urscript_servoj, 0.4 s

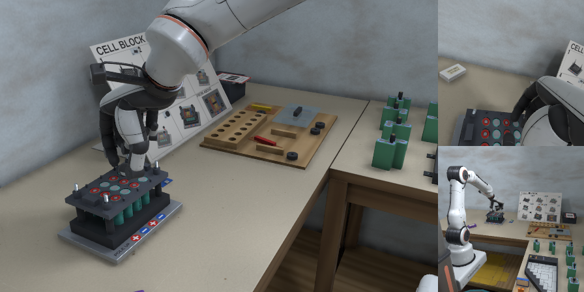R joints -7 9 110 -30 30 40, 677 68 108, 5 15 -99, 94 -35 0, 11, tips 24 43 155, 25 90 157, 9 61 105, -14 57 94, -30 55 84. Torso joints 396. Base. Camera 173 497 469, 51 -74 -44, -83 -56 0
servoj([-0.1191, 0.1610, 1.9183, -0.5174, 0.5185, 0.6966])
rq_move(235)
set_thumb([0.024, 0.043, 0.155])
set_index([0.025, 0.090, 0.157])
set_middle([0.009, 0.061, 0.105])
set_ring([-0.014, 0.057, 0.094])
set_little([-0.030, 0.055, 0.084])
set_torso([0.396])
set_base([0.000, 0.000, 0.0000])

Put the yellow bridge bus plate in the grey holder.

servoj([0.0165, 0.1523, 1.8854, -0.4505, 0.5524, 0.6168])
rq_move(246)
set_thumb([0.024, 0.048, 0.155])
set_index([0.025, 0.085, 0.157])
set_middle([0.009, 0.062, 0.105])
set_little([-0.030, 0.056, 0.083])
set_base([0.000, 0.000, 0.0002])
